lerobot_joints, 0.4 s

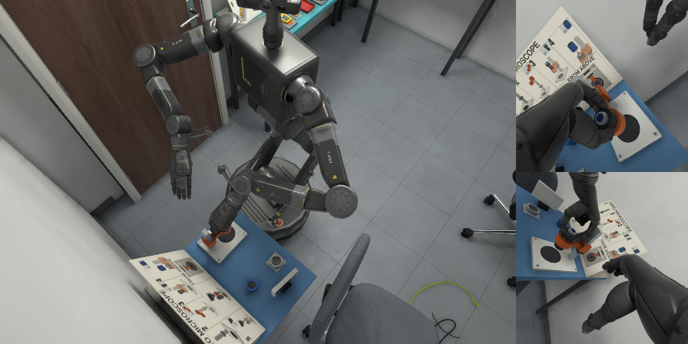R joints 77 28 -97 109 -148 37 -137, 450 66 988, 29 19 -94, 45 84 31, 96, tips 15 -12 123, 21 106 124, 4 106 125, -13 107 122, -28 104 102. L joints 55 64 -74 124 33 -70 71, 426 256 951, 2 0 -100, -100 -7 -2, 36, tips 16 -22 124, 24 -72 125, 6 -73 125, -10 -41 62, -21 -40 55. Torso joints 382. Base. Camera 590 708 2126, -29 -40 -87, -78 62 -2
{"right_j1.pos": 76.7, "right_j2.pos": 28.2, "right_j3.pos": -97.2, "right_j4.pos": 108.7, "right_j5.pos": -148.2, "right_j6.pos": 37.2, "right_j7.pos": -137.1, "right_grip.pos": 100, "right_thumb_x.pos": 14.9, "right_thumb_y.pos": -12.1, "right_thumb_z.pos": 123.1, "right_index_x.pos": 21.1, "right_index_y.pos": 105.7, "right_index_z.pos": 124.2, "right_middle_x.pos": 4.0, "right_middle_y.pos": 106.3, "right_middle_z.pos": 125.3, "right_ring_x.pos": -12.5, "right_ring_y.pos": 106.7, "right_ring_z.pos": 121.6, "right_little_x.pos": -28.2, "right_little_y.pos": 104.4, "right_little_z.pos": 102.2, "left_j1.pos": 54.9, "left_j2.pos": 64.0, "left_j3.pos": -73.7, "left_j4.pos": 124.3, "left_j5.pos": 32.8, "left_j6.pos": -70.3, "left_j7.pos": 71.1, "left_grip.pos": 37, "left_thumb_x.pos": 16.4, "left_thumb_y.pos": -21.5, "left_thumb_z.pos": 124.2, "left_index_x.pos": 23.6, "left_index_y.pos": -71.9, "left_index_z.pos": 125.2, "left_middle_x.pos": 5.6, "left_middle_y.pos": -72.9, "left_middle_z.pos": 125.2, "left_ring_x.pos": -9.8, "left_ring_y.pos": -40.5, "left_ring_z.pos": 61.5, "left_little_x.pos": -20.7, "left_little_y.pos": -39.7, "left_little_z.pos": 55.4, "t1.pos": 382.4, "forward.pos": 0.0, "left.pos": 0.0, "turn_left.pos": 0.0}

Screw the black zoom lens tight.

{"right_j1.pos": 76.6, "right_j2.pos": 28.2, "right_j3.pos": -97.2, "right_j4.pos": 108.5, "right_j5.pos": -148.2, "right_j6.pos": 37.1, "right_j7.pos": -137.1, "right_grip.pos": 100, "right_thumb_x.pos": 14.9, "right_thumb_y.pos": -12.0, "right_thumb_z.pos": 123.1, "right_index_x.pos": 21.1, "right_index_y.pos": 105.6, "right_index_z.pos": 124.3, "right_middle_x.pos": 3.9, "right_middle_y.pos": 106.3, "right_middle_z.pos": 125.3, "right_ring_x.pos": -12.6, "right_ring_y.pos": 106.7, "right_ring_z.pos": 121.6, "right_little_x.pos": -28.2, "right_little_y.pos": 104.3, "right_little_z.pos": 102.2, "left_j1.pos": 62.4, "left_j2.pos": 70.8, "left_j3.pos": -80.5, "left_j4.pos": 115.5, "left_j5.pos": 64.8, "left_j6.pos": -41.8, "left_j7.pos": 14.6, "left_grip.pos": 23, "left_thumb_x.pos": 13.8, "left_thumb_y.pos": -26.9, "left_thumb_z.pos": 123.3, "left_index_x.pos": 23.6, "left_index_y.pos": -69.0, "left_index_z.pos": 124.2, "left_middle_x.pos": 6.3, "left_middle_y.pos": -68.1, "left_middle_z.pos": 124.2, "left_ring_x.pos": -9.7, "left_ring_y.pos": -41.5, "left_ring_z.pos": 57.0, "left_little_x.pos": -20.6, "left_little_y.pos": -39.9, "left_little_z.pos": 52.6, "t1.pos": 383.2, "forward.pos": -0.2, "left.pos": 0.0, "turn_left.pos": 0.0}
